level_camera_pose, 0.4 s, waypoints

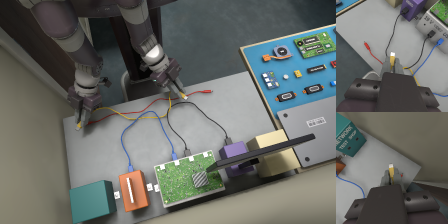R -308 723 238, -32 77 -55, -87 -1 49, 13. L 33 723 345, 51 76 -40, -62 0 -78, 13. Base. Camera 813, -1 94 35, 100 1 0
R423681310468577445413499549013 L508681336551576460438500422013 B500500500

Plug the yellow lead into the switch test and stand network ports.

R425680289495577437400500508000 L497680311534576445415500447000
